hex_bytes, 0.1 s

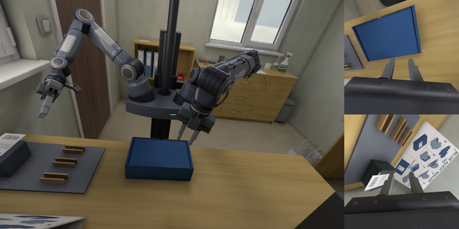R -447 383 528, 5 54 -84, 64 -66 -39, 35. L 92 362 434, -18 98 5, 94 19 -29, 32. Base. Camera 560, 7 53 85, 99 -12 0

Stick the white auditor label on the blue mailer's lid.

6EE7507F07C37D7A43AE48227D37E175080B81AB58800800800
